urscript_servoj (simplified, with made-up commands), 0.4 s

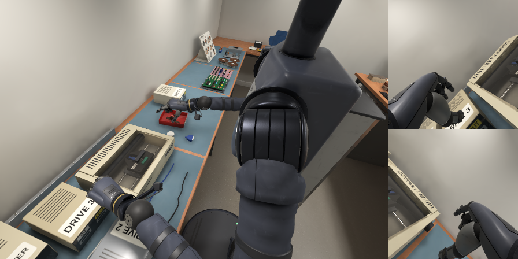R joints -12 37 -15 114 5 -21 21, 503 -228 180, 57 10 -82, 76 31 56, 59, tips 15 -4 124, 16 97 126, 6 43 74, -10 40 66, -21 39 59. L joints -18 36 -8 116 5 -20 20, 486 261 180, 57 -6 -82, -78 26 -56, 31, tips 15 -15 125, 15 -79 126, 6 -43 75, -10 -40 66, -22 -39 60. Torso joints 864. Base. Camera 130 491 764, 21 -74 -63, -93 -35 10
right: servoj([-0.2081, 0.6446, -0.2584, 1.9943, 0.0864, -0.3596, 0.3734])
right: rq_move(99)
right: set_thumb([0.015, -0.004, 0.124])
right: set_index([0.016, 0.097, 0.126])
right: set_middle([0.006, 0.043, 0.074])
right: set_ring([-0.010, 0.040, 0.066])
right: set_little([-0.021, 0.039, 0.059])
left: servoj([-0.3202, 0.6243, -0.1375, 2.0287, 0.0954, -0.3473, 0.3546])
left: rq_move(172)
left: set_thumb([0.015, -0.015, 0.125])
left: set_index([0.015, -0.079, 0.126])
left: set_middle([0.006, -0.043, 0.075])
left: set_ring([-0.010, -0.040, 0.066])
left: set_little([-0.022, -0.039, 0.060])
set_torso([0.864])
set_base([0.000, 0.000, 0.0000])

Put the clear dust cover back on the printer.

halt
